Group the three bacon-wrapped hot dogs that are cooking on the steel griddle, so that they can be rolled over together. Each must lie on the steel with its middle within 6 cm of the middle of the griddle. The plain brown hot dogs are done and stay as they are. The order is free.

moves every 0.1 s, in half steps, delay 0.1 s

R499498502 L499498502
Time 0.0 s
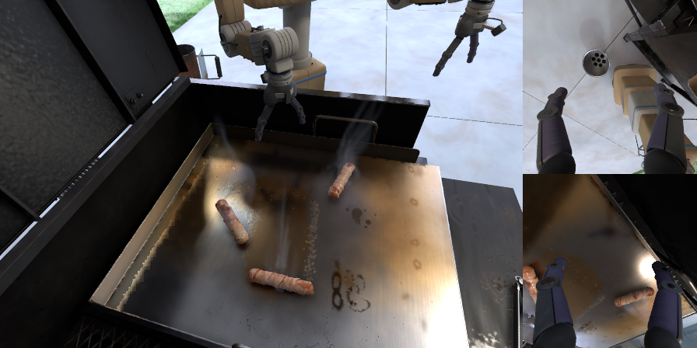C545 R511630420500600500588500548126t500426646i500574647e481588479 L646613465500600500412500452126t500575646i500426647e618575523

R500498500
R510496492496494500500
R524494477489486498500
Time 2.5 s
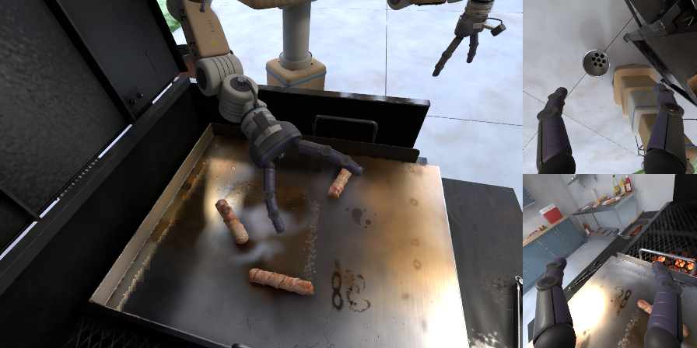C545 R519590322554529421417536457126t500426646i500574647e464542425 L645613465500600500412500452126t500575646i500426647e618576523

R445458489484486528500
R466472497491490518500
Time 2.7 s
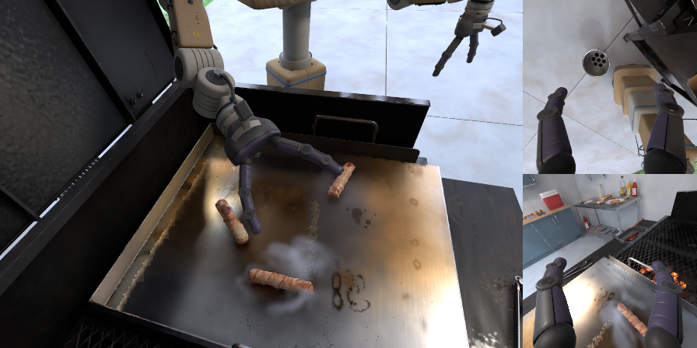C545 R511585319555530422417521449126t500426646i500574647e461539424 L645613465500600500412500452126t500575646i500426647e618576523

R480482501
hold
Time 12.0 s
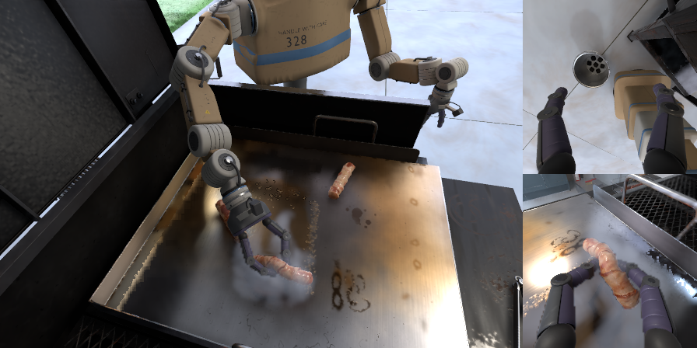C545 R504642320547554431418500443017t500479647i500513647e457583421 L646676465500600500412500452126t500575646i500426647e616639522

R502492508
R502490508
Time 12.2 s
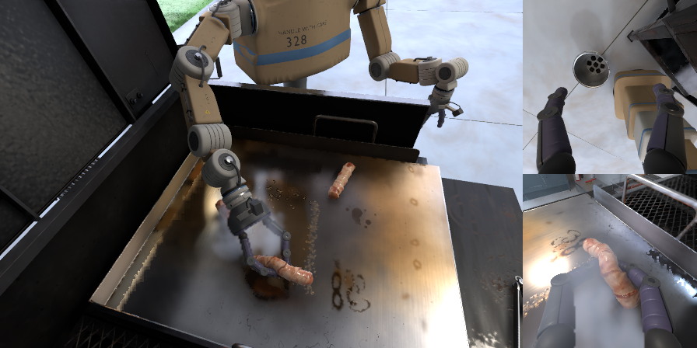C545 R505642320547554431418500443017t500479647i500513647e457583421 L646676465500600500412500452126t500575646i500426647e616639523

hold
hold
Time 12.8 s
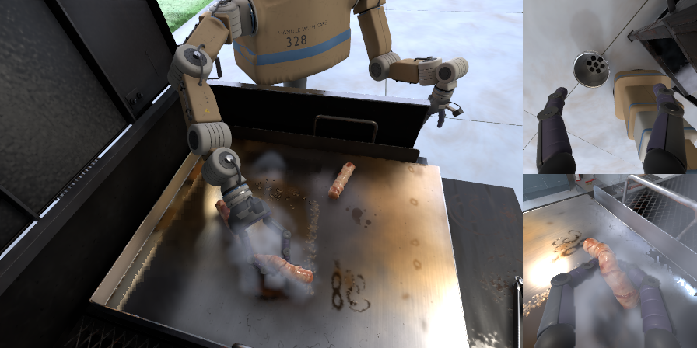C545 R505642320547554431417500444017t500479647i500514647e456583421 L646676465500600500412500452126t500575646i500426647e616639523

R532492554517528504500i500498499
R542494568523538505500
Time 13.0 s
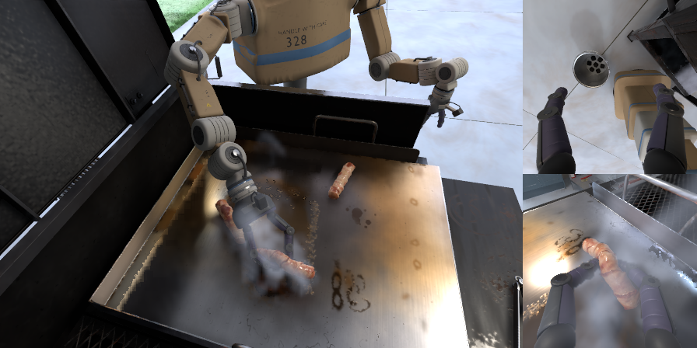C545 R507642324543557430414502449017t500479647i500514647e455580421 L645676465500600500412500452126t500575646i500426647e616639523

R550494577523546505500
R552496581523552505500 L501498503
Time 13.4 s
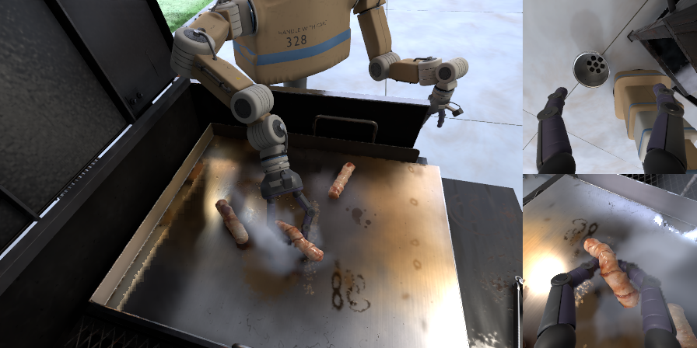C545 R516642339518569430402505480018t500480647i500514647e460572420 L646676465500600500412500452126t500575646i500426647e616639523

R554500582510558507500
R548504576505554508500
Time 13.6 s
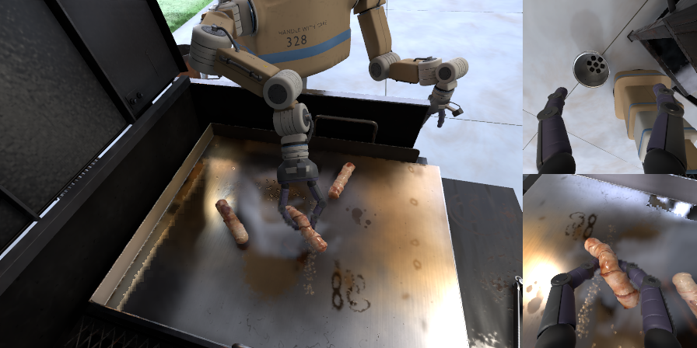C545 R521642347503573431400504500018t500480647i500514647e471570420 L646676465500600500412500452126t500575646i500426647e616639523

R538516563501544506500
R526532545500530504500
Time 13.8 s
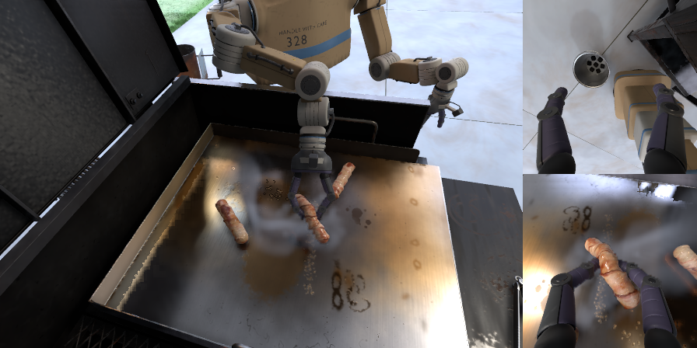C545 R525643354489573433402501518018t500480647i500514647e484571421 L646676465500600500412500452126t500575646i500426647e616639523

R513544528501518503500
R502548511
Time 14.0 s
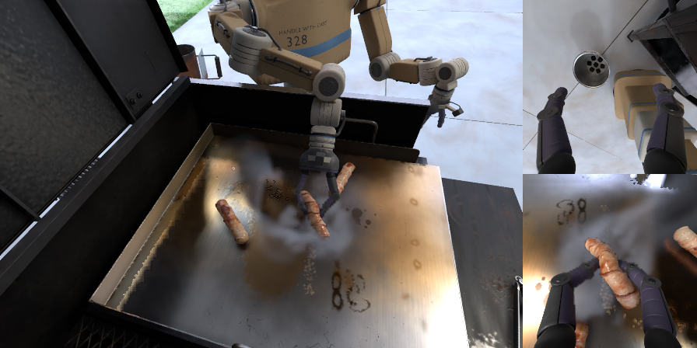C545 R528647358482573434404500527018t500480647i500514647e493574422 L646676465500600500412500452126t500575646i500426647e616639523

R498540503
R498526503
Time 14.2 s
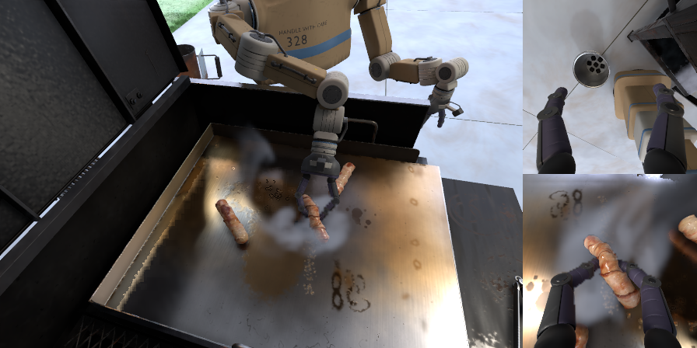C545 R528652358481573435404500528018t500480647i500514647e497578423 L646676465500600500412500452126t500575646i500426647e616639523

Rt500499499i500502500
Rt500494499i500510500
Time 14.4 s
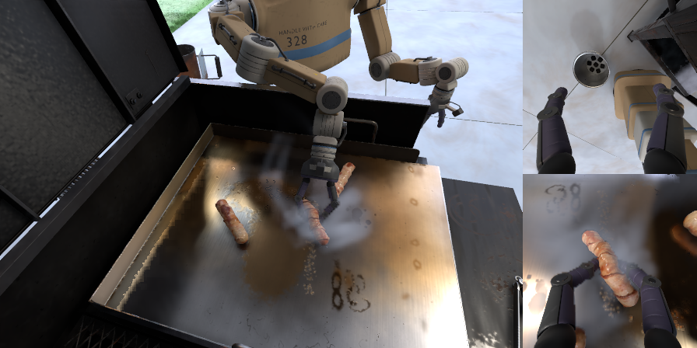C545 R528654358481573435404500528018t500480647i500514647e497580424 L646676465500600500412500452126t500575646i500426647e616639523

R498494503t500491500i500514500
Rt500492500i500513500
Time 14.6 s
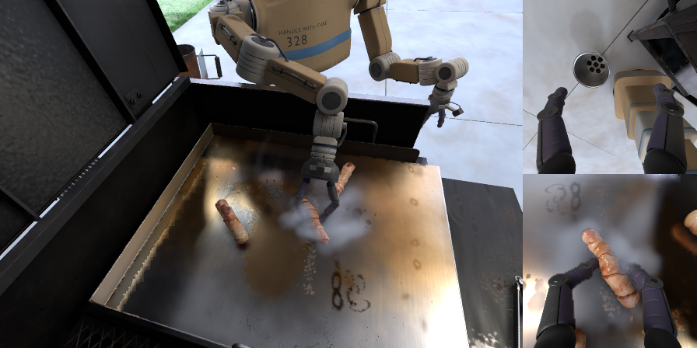C545 R528654358481573434404500528026t500476646i500519647e497580424 L646676465500600500412500452126t500575646i500426647e616639523

hold
hold
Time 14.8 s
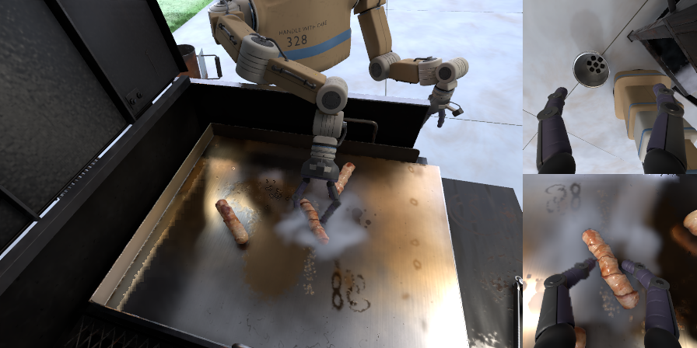C545 R528654358481573434404500528040t500471646i500527647e497580424 L646676465500600500412500452126t500575646i500426647e616639523

Ri500501500
hold
hold
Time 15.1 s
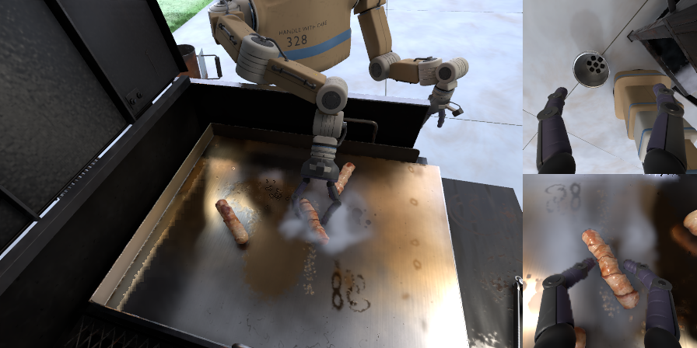C545 R528654358481573435404500528043t500470646i500530647e497580424 L646676465500600500412500452126t500575646i500426647e616639523

hold
R497496501
hold
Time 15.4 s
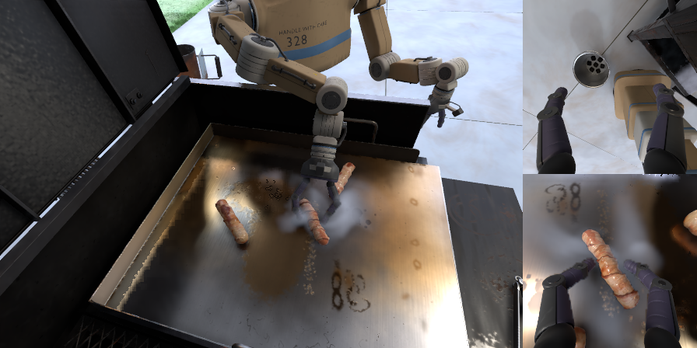C545 R528654358481573435404500528043t500470646i500530647e497580424 L646676465500600500412500452126t500575646i500426647e616639523

R496498502
hold
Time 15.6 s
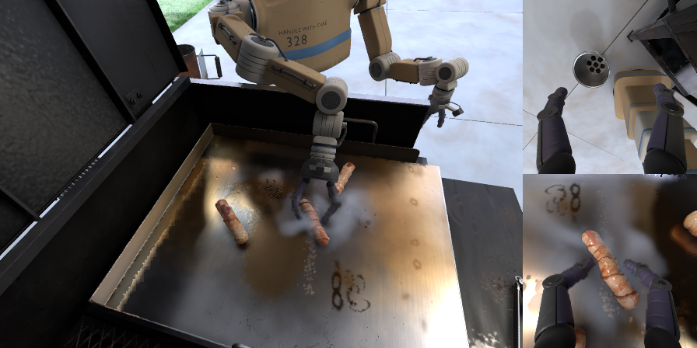C545 R528654358481573435404500528043t500470646i500530647e497580423 L646676465500600500412500452126t500575646i500426647e616639523

hold
hold
R498486506
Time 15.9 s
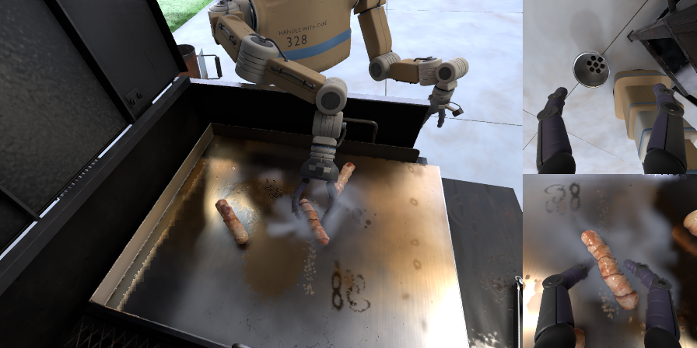C545 R528654358481573435404500528043t500470646i500530647e497580423 L646676465500600500412500452126t500575646i500426647e616639523

R498474506
R500456504
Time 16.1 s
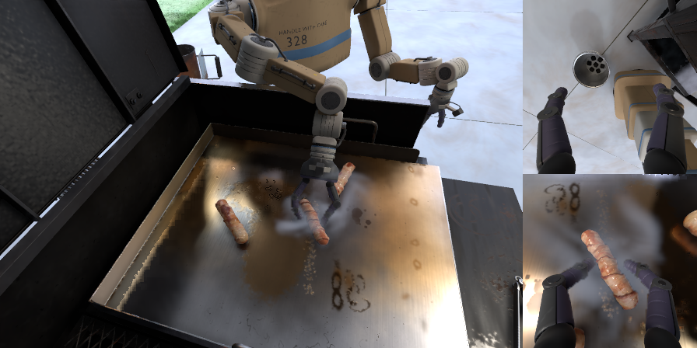C545 R528654358481573435404500528043t500470646i500530647e497579423 L646676465500600500412500452126t500575646i500426647e616639523

R503446507
R513452520506500499500e515462510
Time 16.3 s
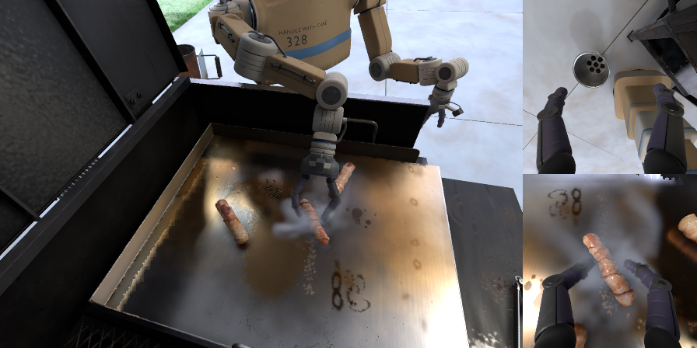C545 R528650359481573434404500528043t500470646i500530647e496577423 L646676465500600500412500452126t500575646i500426647e616639523

R527464539510502495500e527462513
R544480561516506494500e543468523
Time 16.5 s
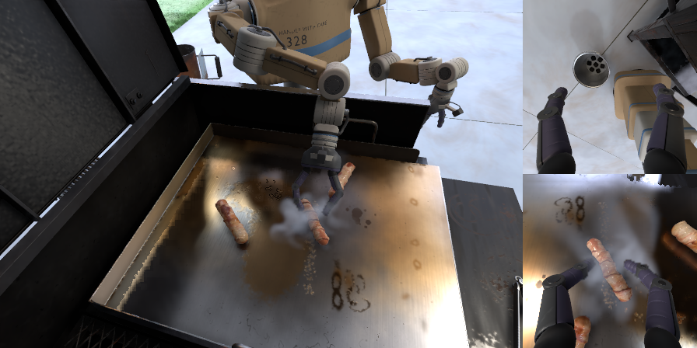C545 R529645360481574435404500528043t500470646i500530647e497573424 L646676465500600500412500452126t500575646i500426647e616640523

R556490579522508492500e556466531
R563498586524508492500e562470537
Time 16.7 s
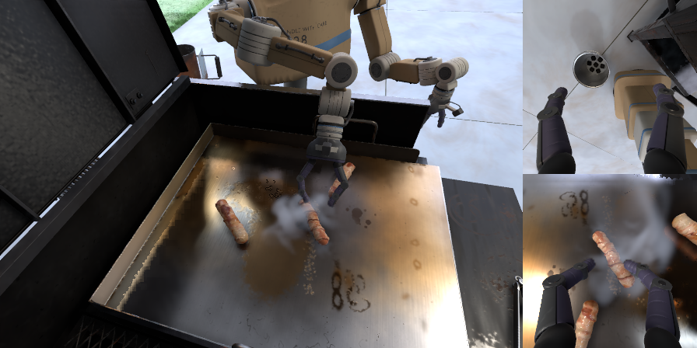C545 R533643366482578440404501529043t500470646i500530647e500569425 L646676465500600500412500452126t500575646i500426647e616639523

R564498589524508492500e562474540
R559500586523508494500e560478543
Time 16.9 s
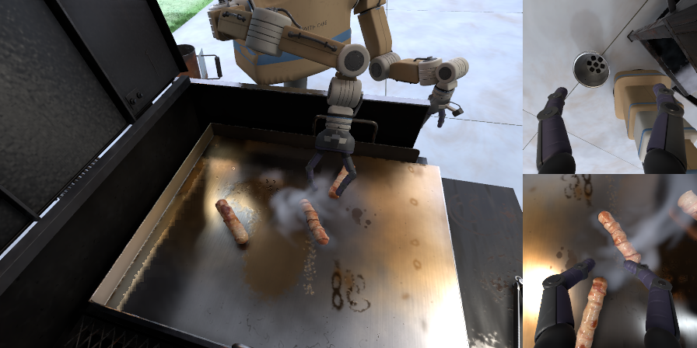C545 R540643374483583447405501532043t500470646i500530647e506565429 L646676465500600500412500452126t500575646i500426647e616639523

R554498578522508492500e554480542
R539496558518506495500e539490532
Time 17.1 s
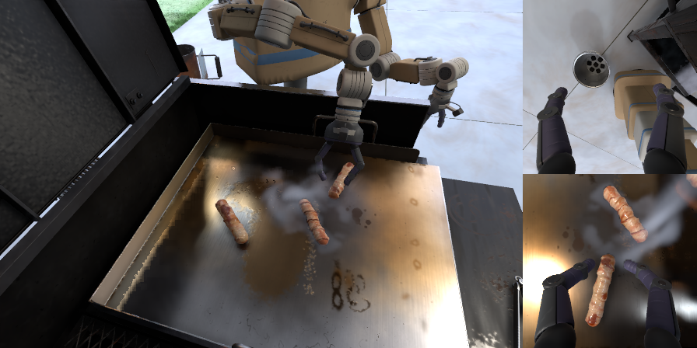C545 R546643383484587454406501535043t500470646i500530647e512563433 L646676465500600500412500452126t500575646i500426647e616639523

R524496537511504498500
R510498518506500499500
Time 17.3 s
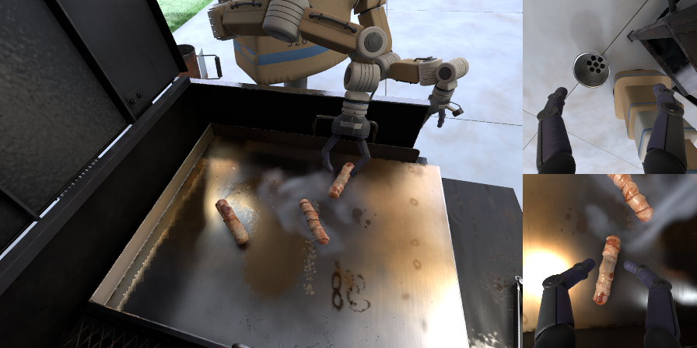C545 R551643390484590460407500537043t500470646i500530647e516561436 L646676465500600500412500452126t500575646i500426647e616639523

hold
R496498502
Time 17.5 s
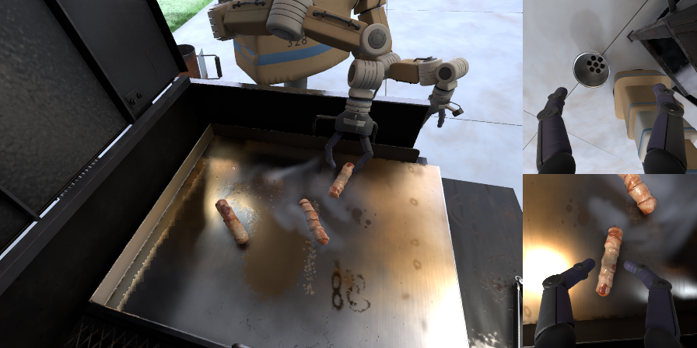C545 R553643392484591462407500537043t500470646i500530647e517561438 L646676465500600500412500452126t500575646i500426647e616640522

hold
hold
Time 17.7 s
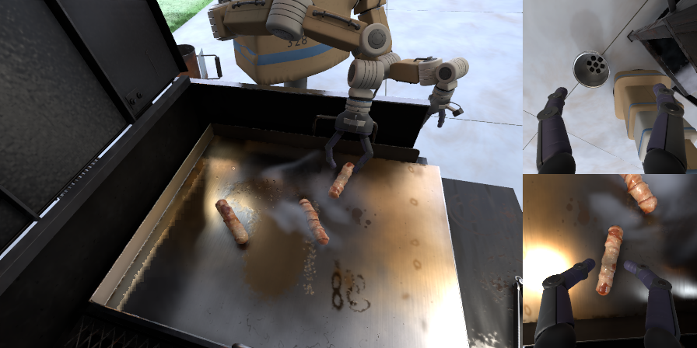C545 R553643392485591462407500537043t500470646i500530647e517561438 L646676465500600500412500452126t500575646i500426647e616639522

R496498502
hold
R494500501
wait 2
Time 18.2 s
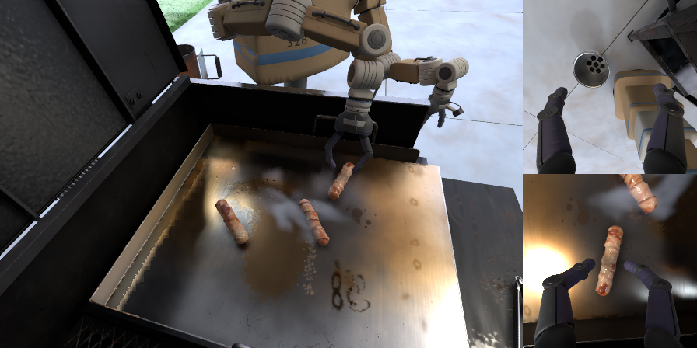C545 R553644392485591462407500537043t500470646i500530647e517561437 L646676465500600500412500452126t500575646i500426647e616640523

hold
R497508505
R497520505500502500500
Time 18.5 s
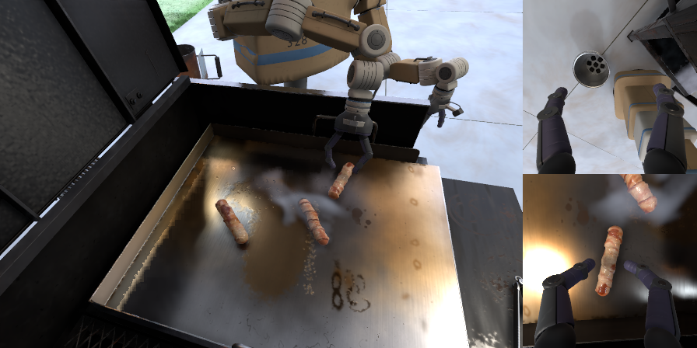C545 R553644392485591462407500537043t500470646i500530647e517561437 L646676465500600500412500452126t500575646i500426647e616640523

R496540502
R497552501t500506500i500493500
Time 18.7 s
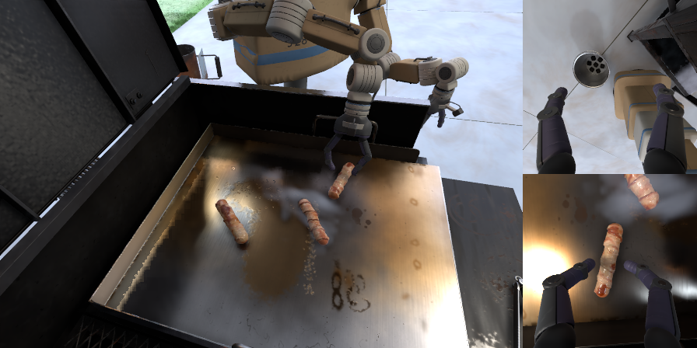C545 R553647392484591462407500538043t500470646i500530647e517562437 L646676465500600500412500452126t500575646i500426647e616639522

R496550502501500498500t500502500i500497500
R496534502t500505499i500492498
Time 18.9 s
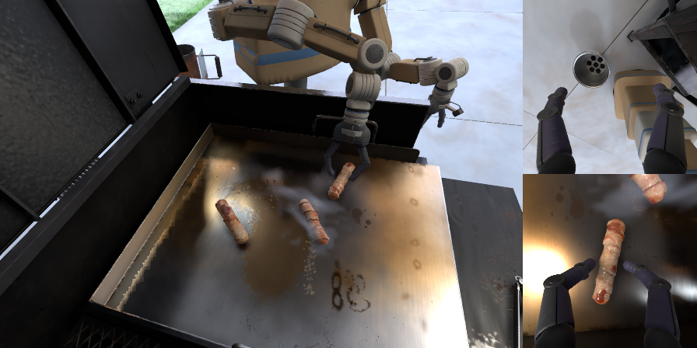C545 R552653392484591462408500538038t500472646i500527647e518566437 L646676465500600500412500452126t500575646i500426647e616640522

R497514501t500505500i500494500
Ri500495500
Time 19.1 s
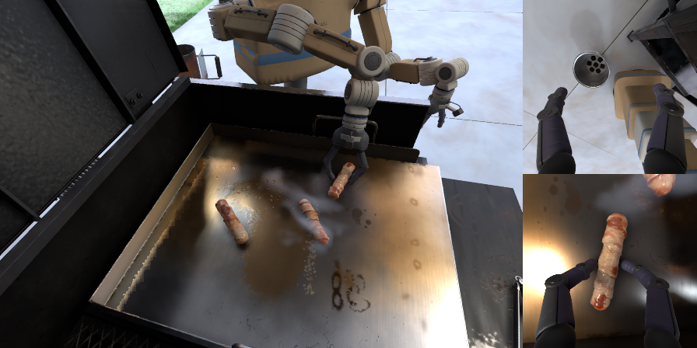C545 R552656392485591463408500538033t500474646i500524646e518569436 L646676465500600500412500452126t500575646i500426647e616640522

R496500502i500497501
Rt500505500i500496500
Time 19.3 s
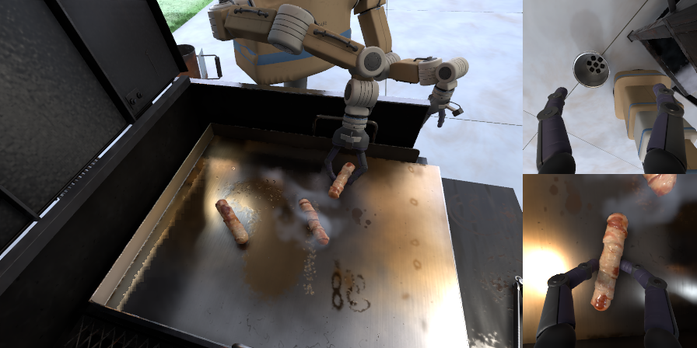C545 R553656392485591462408500538028t500477646i500521646e518569436 L646676465500600500412500452126t500575646i500426647e616639523

Rt500503499i500496499
R496498502t500506498i500491497
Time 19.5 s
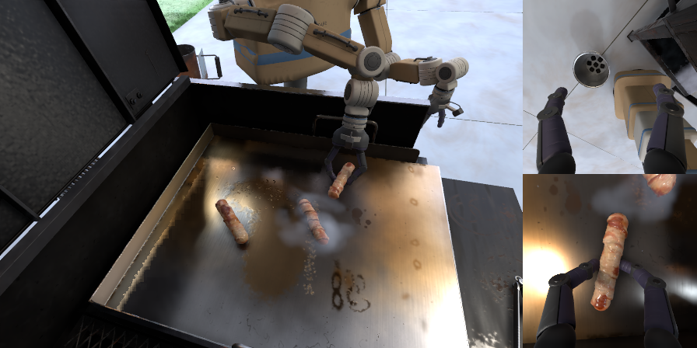C545 R553656392485591462408500538025t500478646i500520646e518569436 L646676465500600500412500452126t500575646i500426647e616639522

R496486502t500509497i500486496
R496468502i500488496
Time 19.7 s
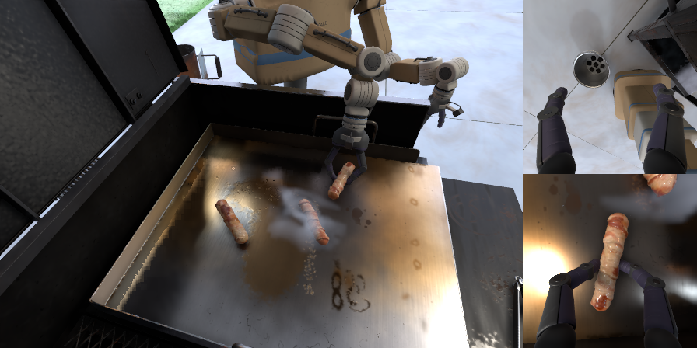C545 R552656392485592463407500538020t500480645i500517645e518569436 L646676465500600500412500452126t500575646i500426647e616639522

R496440502t500506499i500492498
R497420505t500503499i500497499
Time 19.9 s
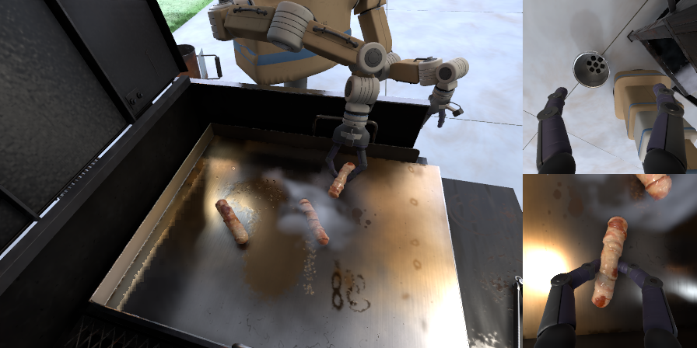C545 R552650392485592463407500538015t500483645i500514645e517565436 L646676465500600500412500452126t500575646i500426647e616640522

R498426503t500504499i500495499
R496450502
